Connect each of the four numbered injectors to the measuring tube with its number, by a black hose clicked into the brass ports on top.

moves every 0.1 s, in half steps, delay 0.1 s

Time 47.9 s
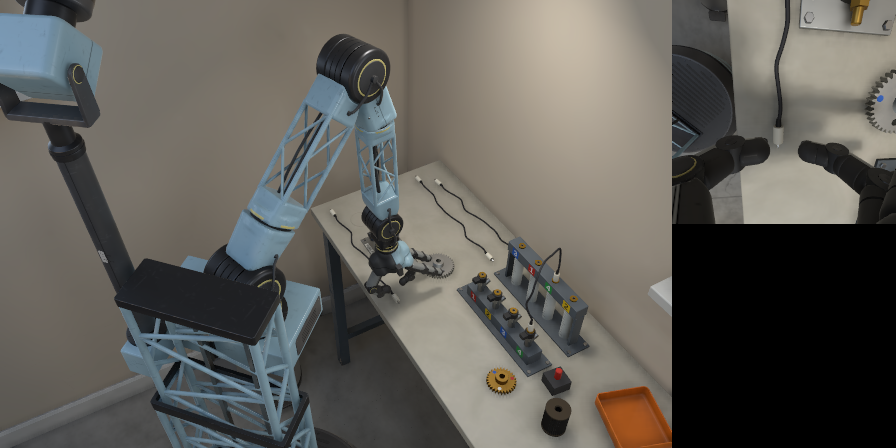C545 R513875559511599505588488545027t500474657i530625657m500525660r470625657e495691547

R499536499501498499500
R500528500
R501516499
R499506499t500500501
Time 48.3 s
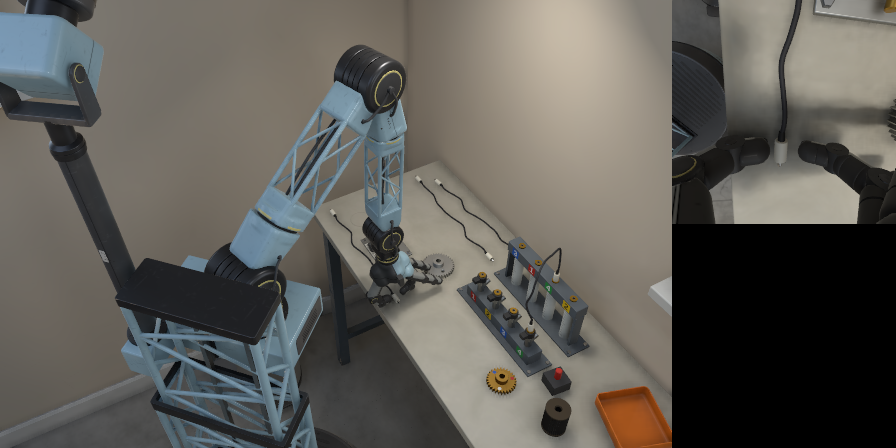C545 R513883559511599506587487547027t500474657i530625657m500525660r470625657e502699551

Rt500499502
hold
Rt500499502m500499500
R500502500t500503502m500495500
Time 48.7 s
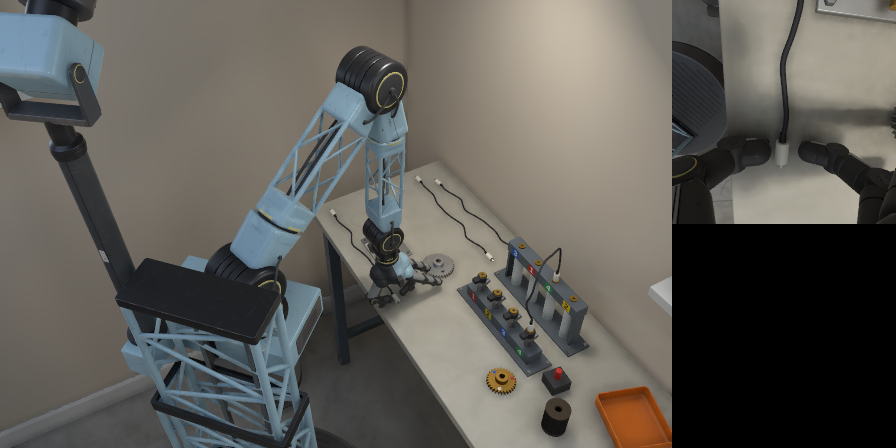C545 R513883558511599506588488547026t500475656i530625657m500525660r470625657e502699551

R503502500
R503502500m500495500
Rt500502501m500495500
R500502500t500502501m500495500
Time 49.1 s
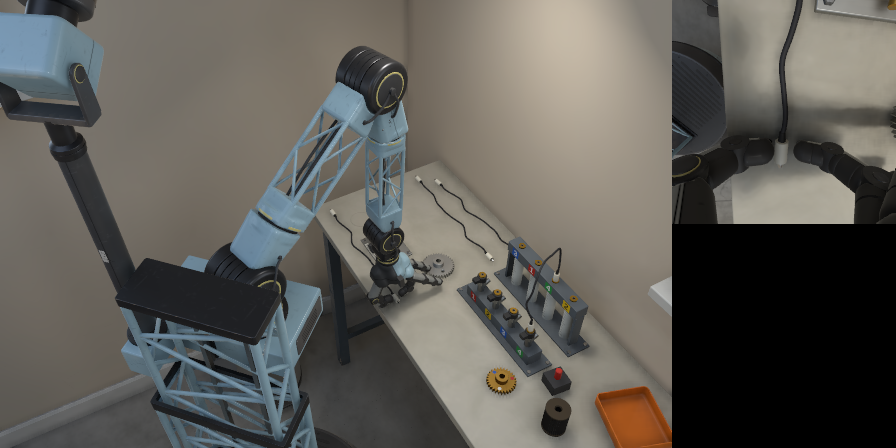C545 R513883558511599506587488547018t500478657i530625657m500519660r470625657e502699550

Rt500502501m500495500
Rt500503501m500495500
Rt500503501m500495500
R500498500t500503501m500495500
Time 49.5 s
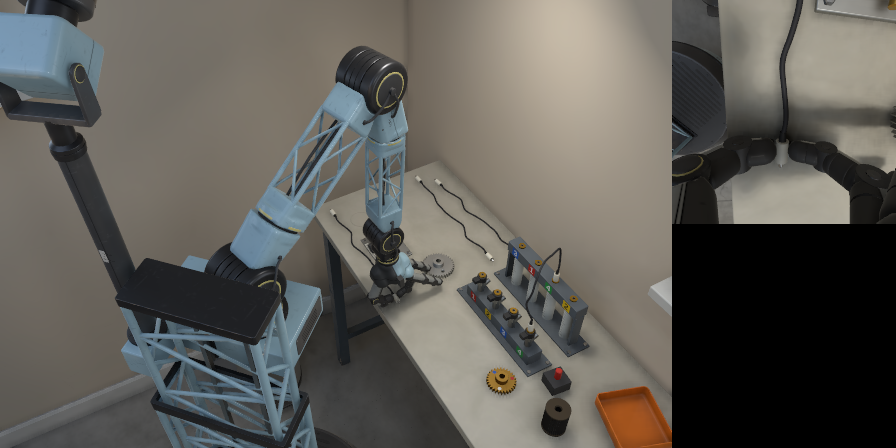C545 R513883558511599506587488547010t500481657i530625657m500514660r470625657e502699550

R500492500t500504498i500497503m500491495r500498501
R500478500t500510494i500493506m500482488r500495504
R500462500t500515489i500493506m500475481r500493506
R500450500t500515490i500492506m500477483r500492506
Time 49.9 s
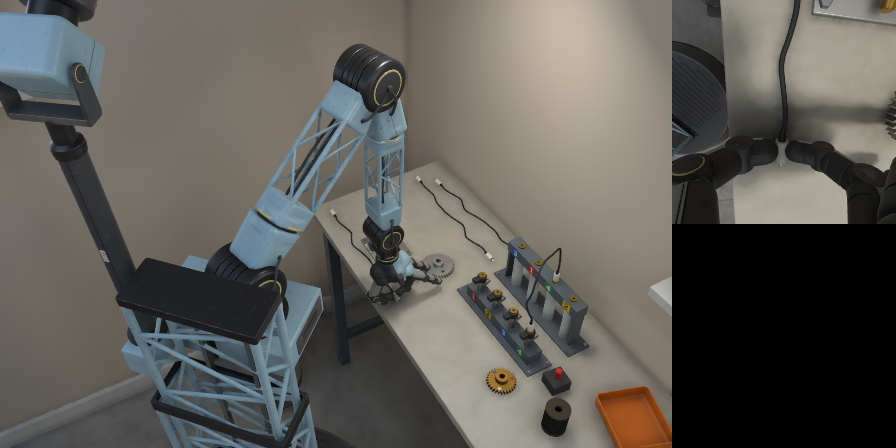C545 R513880558511599506587487547005t500482657i530620661m500511659r470621660e501697550

R500448500t500516491i500492506m500475483r500492506
R500464500i500492506m500474483r500492506
Ri500492505r500492505
Ri500492505r500492505
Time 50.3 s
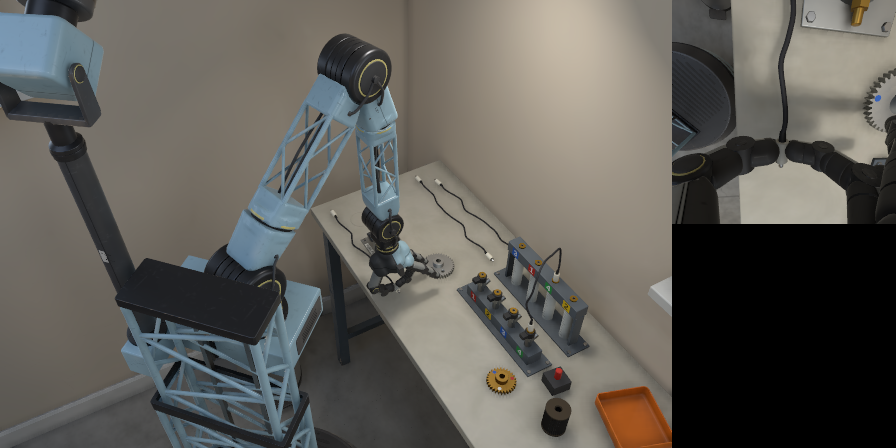C545 R513872558511599506587487547005t500483657i530611668m500511660r470612667e494689545

R500500500i500492505r500492505
Ri500492505r500492505
Rr500492504
hold
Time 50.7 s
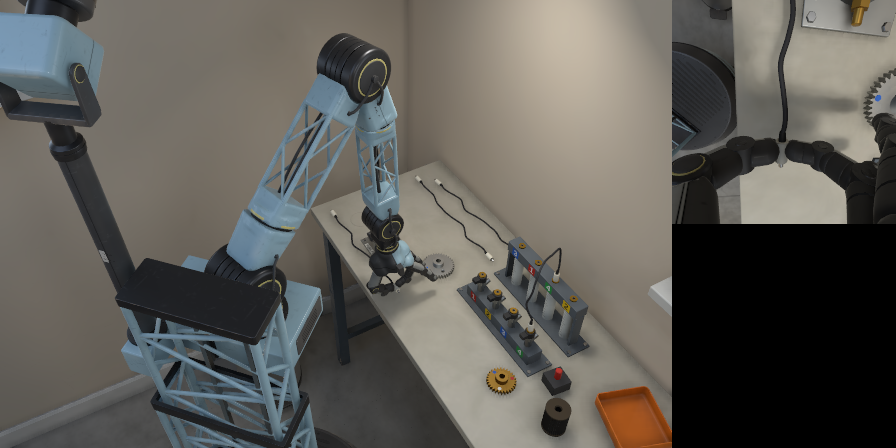C545 R513872558511599506587487547005t500483657i530602674m500511660r470602673e494688545

R500498503
R500466514504500498500r500496501
R499428530507500496500
R493398540511502491500
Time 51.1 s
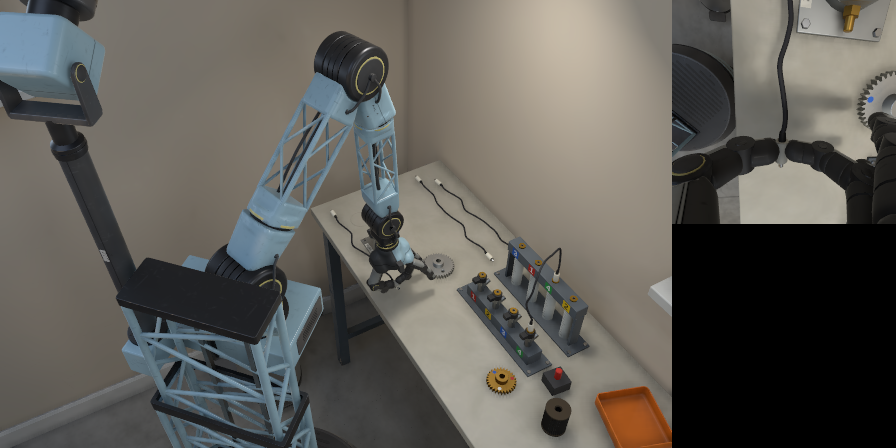C545 R514867560512599508587486547005t500483657i530599675m500511660r470595676e492687544

R484388549514504488500
R485386554517506488500
R486386558520510491500
R493390568522516491500
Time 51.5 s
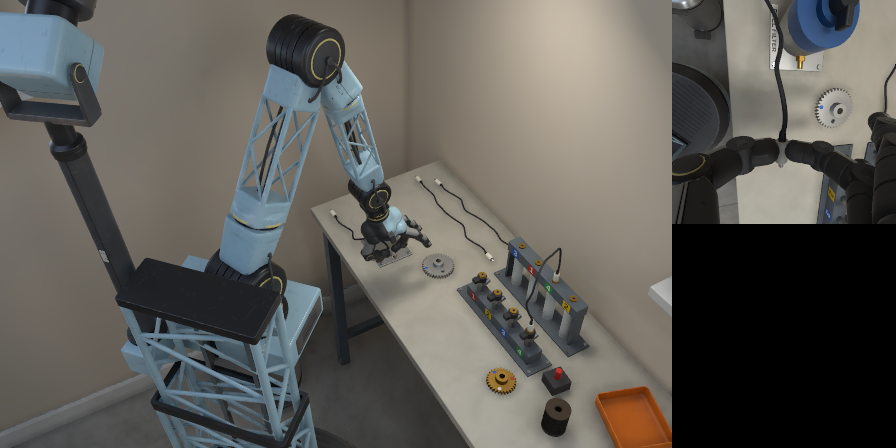C545 R511845571520596517587475542005t500483657i530599675m500511660r470594676e472670534

R499396576527520492500
R514406587531528491500
R529414594537536491500
R546432594538540489500
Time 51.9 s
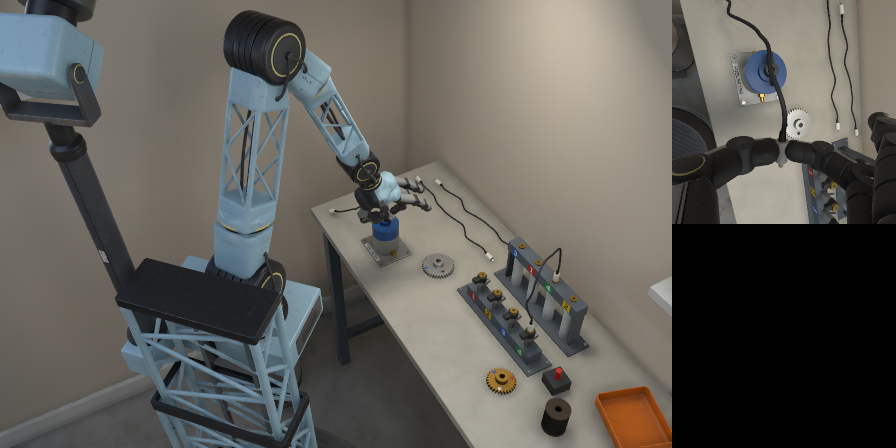C545 R512823587530590531591463520005t500483657i530599675m500511660r470594676e455661523

R560452582538542489500
R568470565534538491500
R568482550529534489500
R565490536525530488500
